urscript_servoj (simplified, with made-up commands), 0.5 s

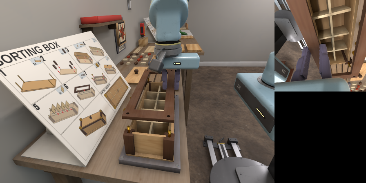R joints -34 30 -14 119 3 38 91, 460 173 110, 0 0 -100, 100 0 0, 20. Torso joints 529. Base. Camera 443 574 297, 23 -86 -46, -97 -22 -7
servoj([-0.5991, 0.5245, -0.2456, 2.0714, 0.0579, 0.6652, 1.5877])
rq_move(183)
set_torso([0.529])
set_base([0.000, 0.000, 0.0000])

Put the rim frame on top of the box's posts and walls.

servoj([-0.6249, 0.5514, -0.2355, 2.0677, 0.0810, 0.6364, 1.6157])
rq_move(255)
